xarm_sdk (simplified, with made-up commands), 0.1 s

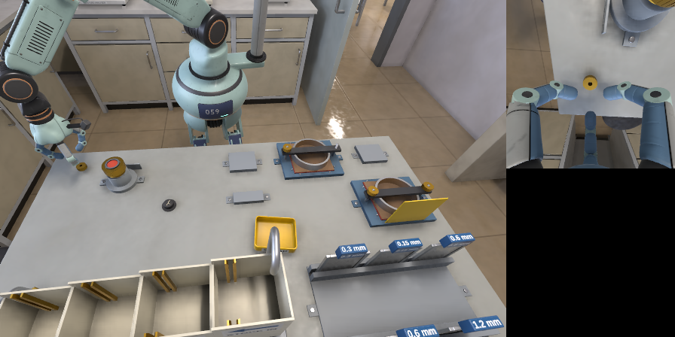R 300 -472 880, 0 1 -100, 83 -55 0, 42, tips 0 -29 133, 25 14 132, -25 14 133. Base. Camera 930 -84 1457, -62 18 -76, 24 97 4
arm.set_servo_cartesian([299.7, -472.4, 880.0, -179.8, -0.4, 56.3])
arm.set_gripper_position(250)
arm.move_thumb(0.0, -29.2, 132.7)
arm.move_index(24.9, 14.1, 132.4)
arm.move_middle(-25.1, 14.3, 132.6)
base.move(0.0, 0.0, 0.0)

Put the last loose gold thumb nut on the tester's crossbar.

arm.set_servo_cartesian([300.1, -471.2, 870.0, -180.1, -0.1, 56.2])
arm.set_gripper_position(248)
arm.move_index(25.0, 14.2, 132.4)
arm.move_middle(-24.4, 14.2, 132.6)
